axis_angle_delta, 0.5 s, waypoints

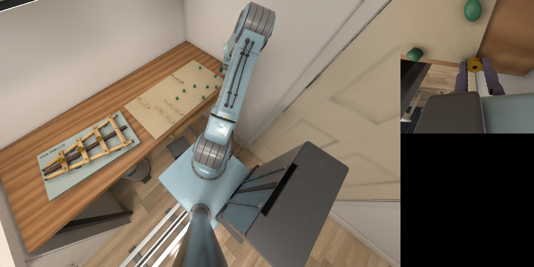R 356 -488 907, 0 0 -100, 41 -91 0, 25. Base. Camera -17 140 1546, 30 -32 -90, -72 -69 0

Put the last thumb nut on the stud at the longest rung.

position: 1.0 4.2 6.4; rotation: -0.01 -0.01 1.00 9.1; gripper: 0.0
base: 0.0 0.0 0.0
